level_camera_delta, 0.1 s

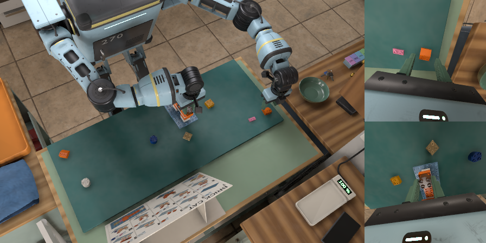R 76 1094 636, 1 100 1, -85 1 -53, 30. L 436 1148 698, 0 100 1, 92 -1 38, 49. Base. Camera 2019, 4 88 47, 100 -4 0

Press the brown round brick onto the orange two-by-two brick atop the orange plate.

R500511500500500500489 L500501499 B500500500
